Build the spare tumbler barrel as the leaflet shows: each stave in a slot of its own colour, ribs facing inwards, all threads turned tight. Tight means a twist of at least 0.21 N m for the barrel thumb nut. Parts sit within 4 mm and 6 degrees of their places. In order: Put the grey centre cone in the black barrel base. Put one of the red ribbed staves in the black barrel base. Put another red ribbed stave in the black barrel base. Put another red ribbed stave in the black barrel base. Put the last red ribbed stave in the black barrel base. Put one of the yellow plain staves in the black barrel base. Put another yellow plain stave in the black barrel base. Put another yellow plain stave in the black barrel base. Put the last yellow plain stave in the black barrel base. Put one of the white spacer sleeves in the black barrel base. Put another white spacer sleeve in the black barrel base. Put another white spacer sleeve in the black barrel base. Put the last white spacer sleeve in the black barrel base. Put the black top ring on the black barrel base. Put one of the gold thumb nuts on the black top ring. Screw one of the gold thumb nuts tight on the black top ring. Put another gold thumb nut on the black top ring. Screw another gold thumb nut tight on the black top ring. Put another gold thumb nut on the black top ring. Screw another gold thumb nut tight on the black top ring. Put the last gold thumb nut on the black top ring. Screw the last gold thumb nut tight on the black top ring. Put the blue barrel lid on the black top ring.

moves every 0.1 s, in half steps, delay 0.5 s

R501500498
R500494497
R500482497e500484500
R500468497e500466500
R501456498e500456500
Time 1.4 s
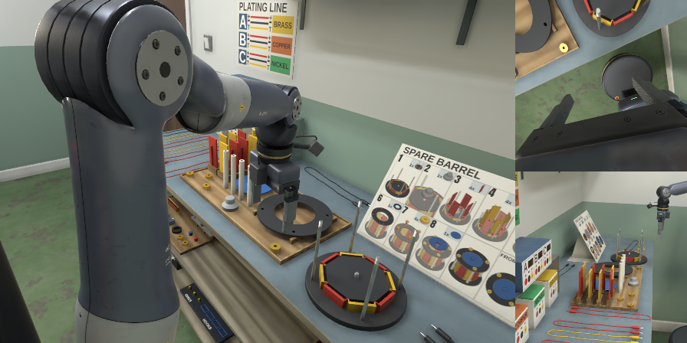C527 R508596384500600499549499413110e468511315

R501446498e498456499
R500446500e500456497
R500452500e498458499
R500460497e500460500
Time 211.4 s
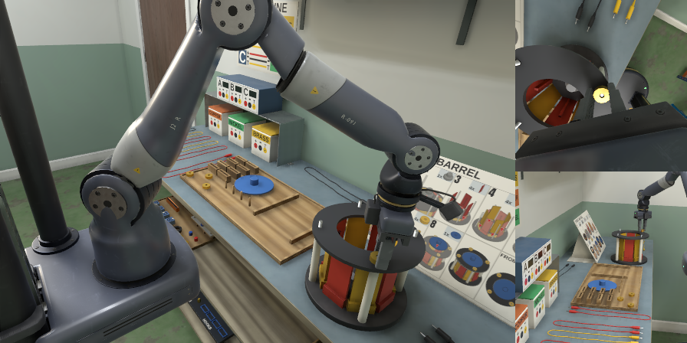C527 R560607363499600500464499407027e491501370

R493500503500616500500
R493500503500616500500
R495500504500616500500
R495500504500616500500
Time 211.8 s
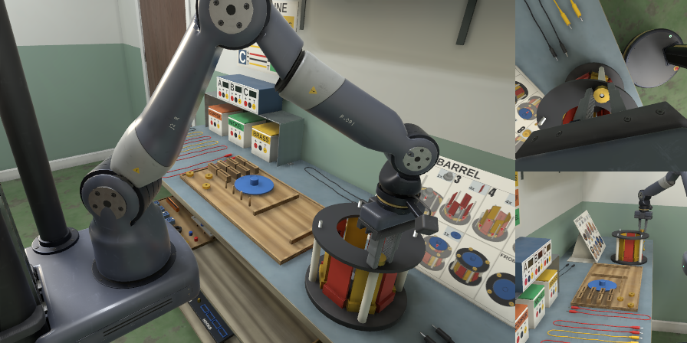C527 R559607362499600500406499467027e490500370

R497500505500612500500
R497500505500586500500
R498500503500556500514
R499500502500528500500
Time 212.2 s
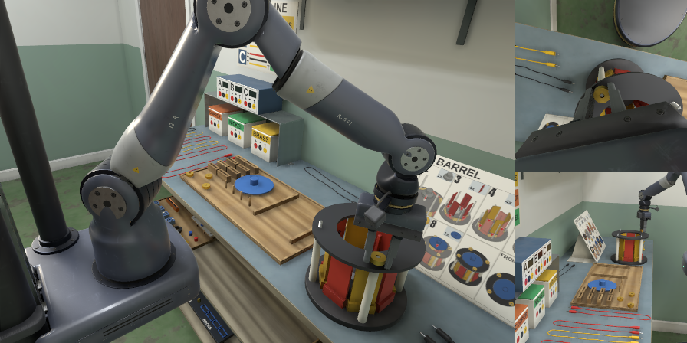C527 R558607362499600500414499551027e489500370

R499500502500510500500
hold
R500500500500492500495
R503500500500454500500
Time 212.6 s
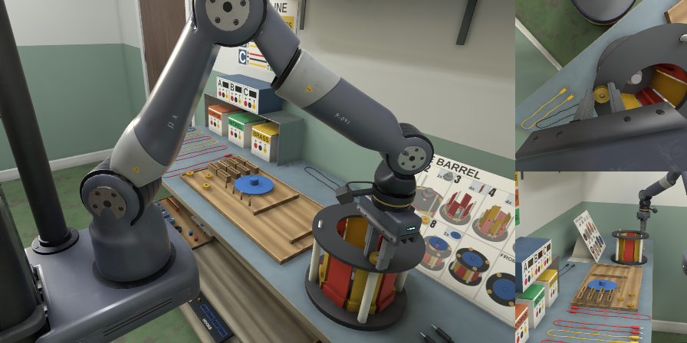C527 R557607363499600500475500597027e489499370

R507498500500412500500
R506498499500392500500
R500498500500390500500
R498498499500388500500
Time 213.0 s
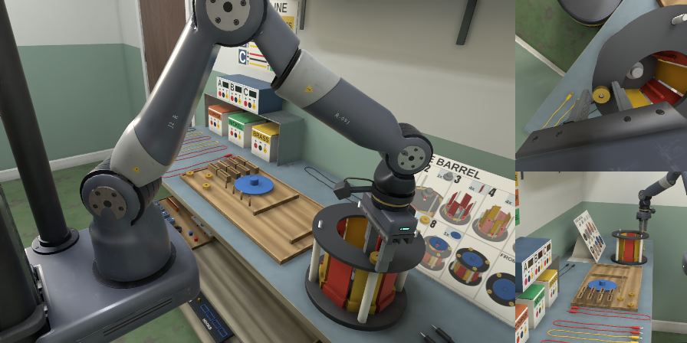C527 R557607364499600500488500599041e489500371

R500498500501390498500
R500500500500390500500
R498500499500390500500
R497500500500388500500
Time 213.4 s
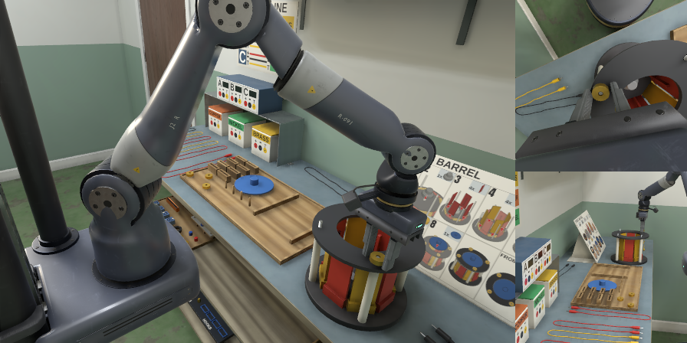C527 R558607364499600500439500579036e490500371

R498498499500388500500
R500498500500388500500
R500498500500390500500
R497500500500390500500
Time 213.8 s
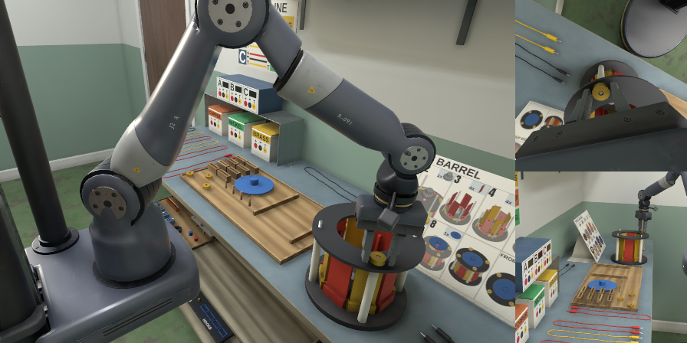C527 R558607364499600500400499508036e490500371

R497500500500390500500
R500498500500390500500
R500498500500390500500
R498500499500388500500
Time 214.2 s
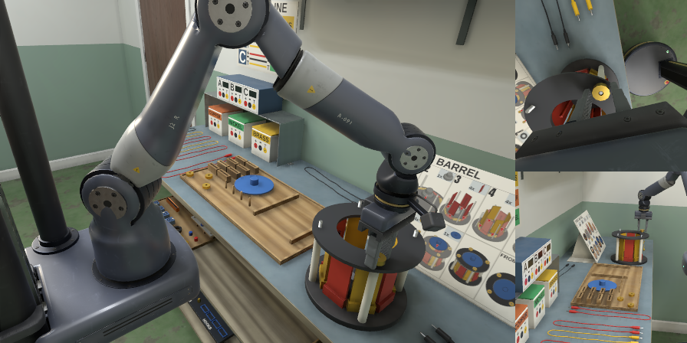C527 R558607363500600500427499431036e490500371

R498500499500388500500
R498498499500390500500
R499498502498390499500
R499500502498390499500
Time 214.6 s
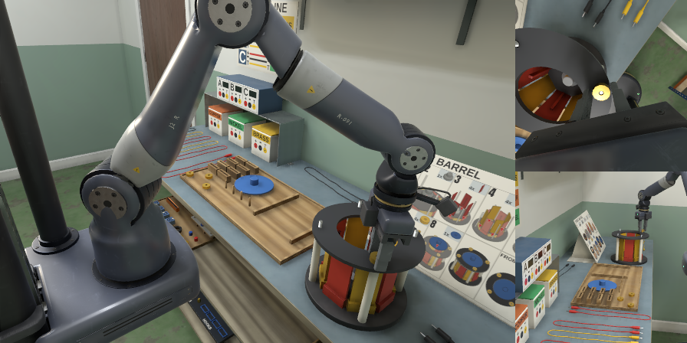C527 R558607364500600500501500400036e490500371

R498500499500388500500
R498498499500390500500
R498498499500390500500
R499500502500390500500
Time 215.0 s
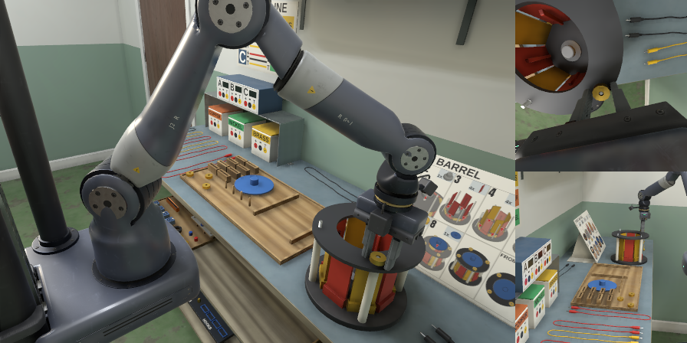C527 R558607363499600500575501434036e490500370

R500500500500394500500
R500498500500416500500
R498498499500444500464
R497500500500472500500
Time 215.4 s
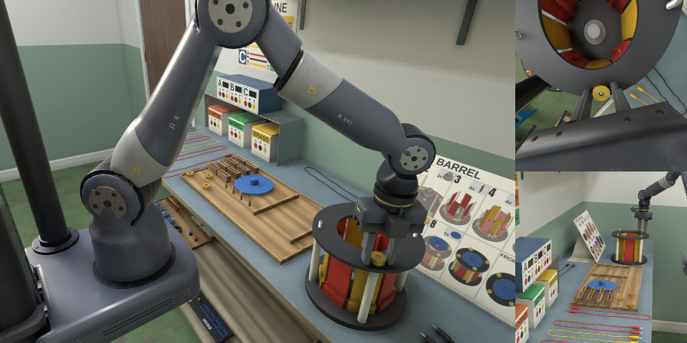C527 R558607363500600500599500511036e490500371

hold
hold
hold
hold
